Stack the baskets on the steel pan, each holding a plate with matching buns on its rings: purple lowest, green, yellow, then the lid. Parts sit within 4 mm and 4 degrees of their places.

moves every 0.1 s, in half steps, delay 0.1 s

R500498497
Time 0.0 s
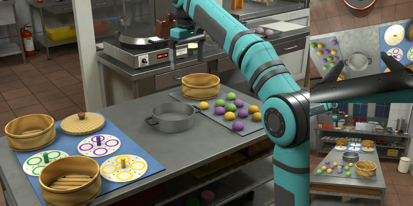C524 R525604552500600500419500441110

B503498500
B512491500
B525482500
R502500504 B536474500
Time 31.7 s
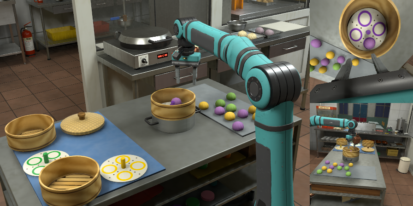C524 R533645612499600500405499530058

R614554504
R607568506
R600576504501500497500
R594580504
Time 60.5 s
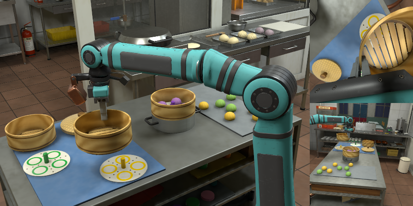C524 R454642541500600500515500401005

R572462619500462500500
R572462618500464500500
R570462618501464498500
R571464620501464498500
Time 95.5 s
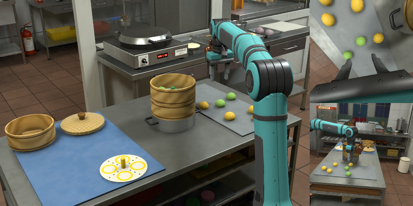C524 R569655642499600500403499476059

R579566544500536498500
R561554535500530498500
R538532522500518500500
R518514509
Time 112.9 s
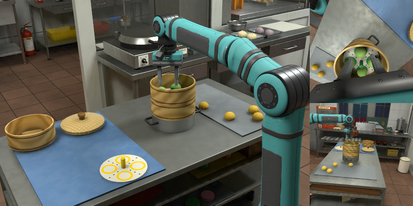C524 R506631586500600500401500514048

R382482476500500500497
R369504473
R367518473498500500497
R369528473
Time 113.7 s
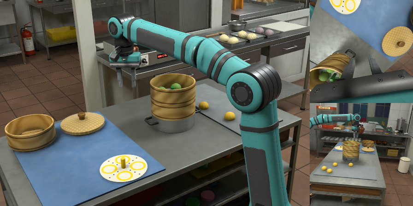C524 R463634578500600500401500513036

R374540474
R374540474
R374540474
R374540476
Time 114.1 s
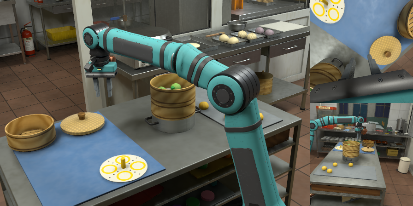C524 R443640575500600500401500513036

R374542476
R376544476
R376544476
R378544475
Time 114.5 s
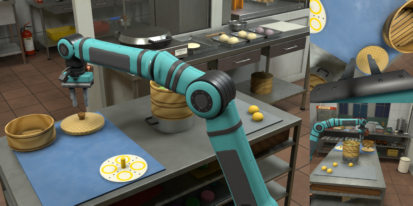C524 R418649570500600500401500513036

R382544475
R398540479
R421530484
R454516490
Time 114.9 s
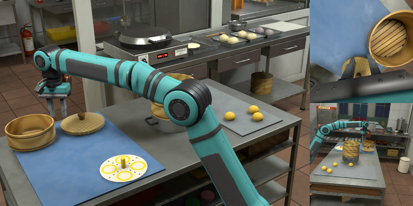C524 R400656567500600500401500513036

hold
hold
hold
R502498502
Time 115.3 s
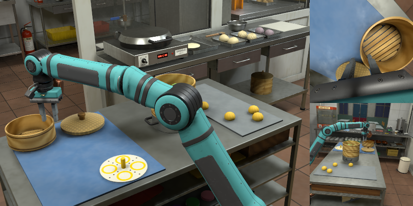C524 R394659565500600500401500513036

hold
hold
hold
R504496501
hold
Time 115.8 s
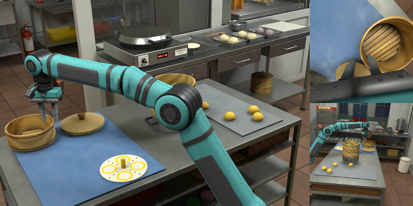C524 R394659566500600500401500513036

hold
hold
R502516500
R502536500
R502558500
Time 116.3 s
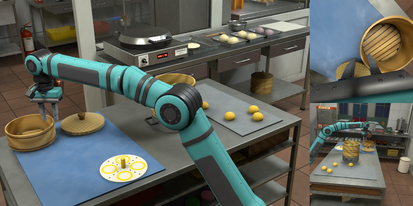C524 R394659566500600500401500513036

R504562499
R504552499
R504536499
hold
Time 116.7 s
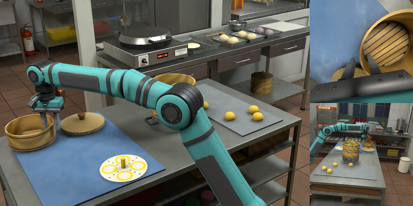C524 R394671566500600500401500513036

R502506500
R502498500
R502498500500500500464
hold
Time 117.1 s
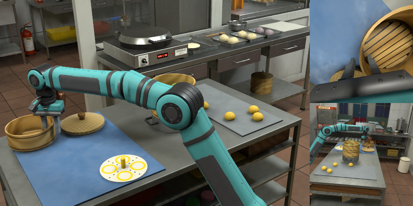C524 R394673566500600500401500513036

hold
hold
hold
hold
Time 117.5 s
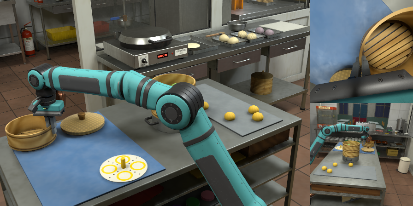C524 R394673566500600500401500513004

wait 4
R504494498
hold
hold
hold
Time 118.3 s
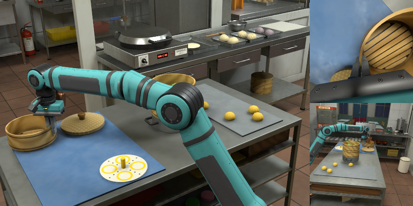C524 R394673566500600500401500513004

R502468500500502502500
R506438499500504502500
R522402501500514502500
R543386502500524500500
R570384505500532500500
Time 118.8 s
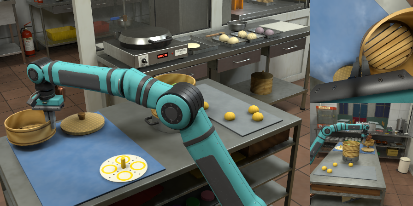C524 R395665566500600500401500516004

R589392506500534500500
R606406510500534502500
R616414509501534502500
R622424512500534500500
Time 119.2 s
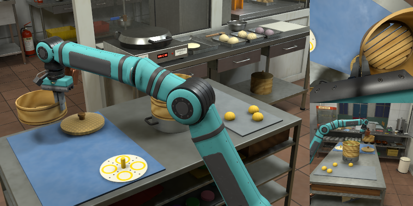C524 R411644567500600500407500537004

R624428509500534500500
R626432511500534500500
R628434510500534500500
R631438512500534500500
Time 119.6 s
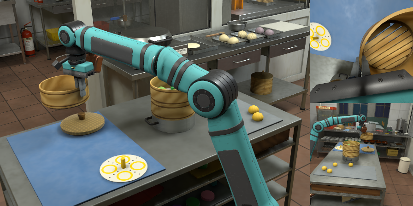C524 R429634569500600500416500554004

R631440512502534499500
R631442511502532499500
R633444511501532499500
R634448511500534500500
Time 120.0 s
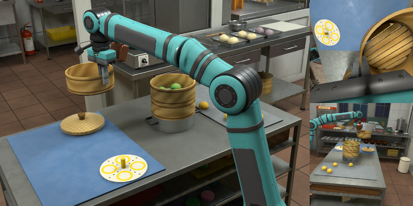C524 R451624571500600500429500570004

R636454512500534500500
R636460512502534501500
R639468511502534501500
R639476511501534498500
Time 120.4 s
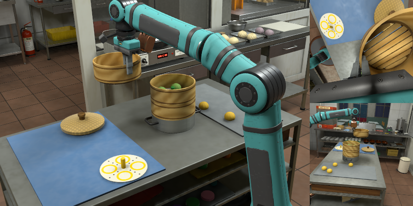C524 R478615573499600500447500584004

R642484512501534498500
R640490513501534498500
R637496513502532501500
R623502510502528501500
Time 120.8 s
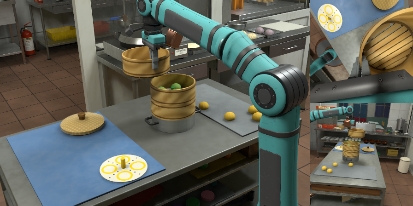C524 R499613575500600499463500593004

R601504507501524498500
R563504504501516498500
hold
hold
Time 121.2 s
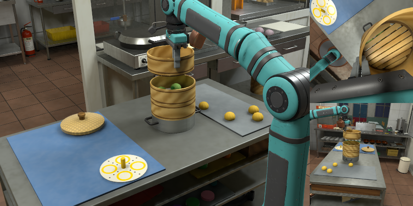C524 R517614577499600499478500598004

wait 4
R500498498
hold
hold
R498516498502500500500
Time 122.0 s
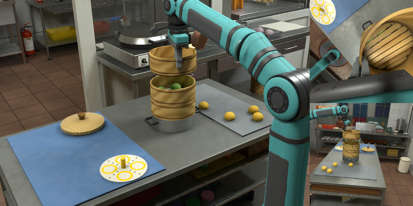C524 R518614577500600500478500598004

R497538497
R497558497
R498564498
R500552498
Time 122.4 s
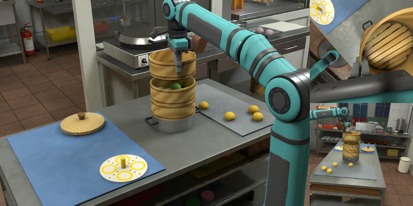C524 R517620577500600500478500598004

R500534498
R500518498
R500510498
R500506498
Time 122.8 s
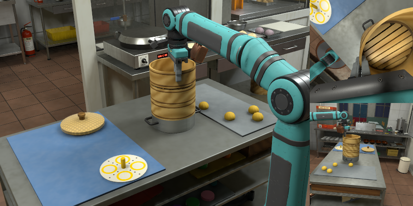C524 R517628577500600500478500598004

hold
R500502498
hold
R500498498
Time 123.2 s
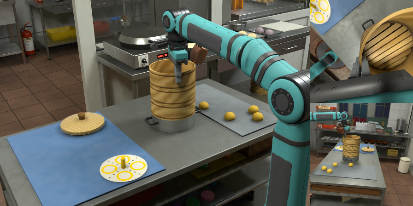C524 R517629577500600500478500598004

hold
hold
R502498498500500500522
R502500500
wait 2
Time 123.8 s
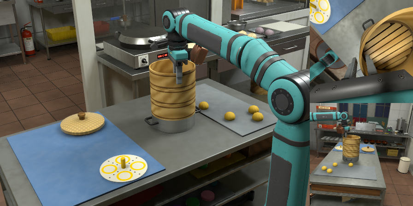C524 R517629577500600500478500598026

R500484498
R501458496
R497428493500498500500
R492408488500492500500
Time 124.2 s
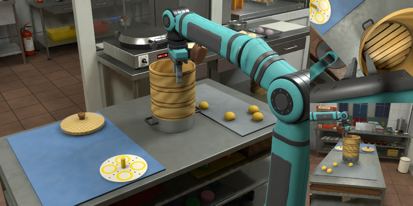C524 R517625577500600500478500598026

R479416473500488500518
R462442450500484500500
R446482428500484500500
R431516412500480500500
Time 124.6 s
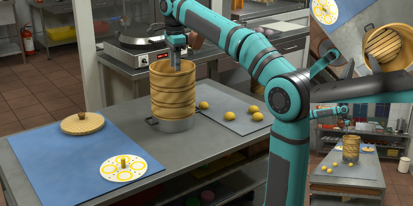C524 R514613573500600500473500596044

R427542406500478500500
R425556405500478500500
R426564408499478502500
R428568409499478502500
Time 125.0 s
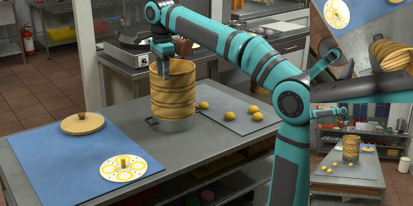C524 R500620556501600501460500592044

R429572410499476502500
R429576413499476502500
R432580415499476502500
R435584417499478502500
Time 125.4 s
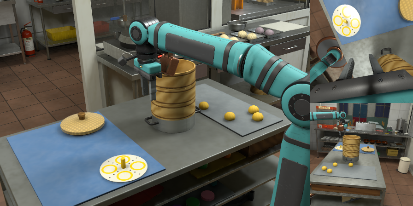C524 R489631543500600501449500586044

R438588419499478502500
R440594425499478502500
R442596427499478502500
R444598430500478500500
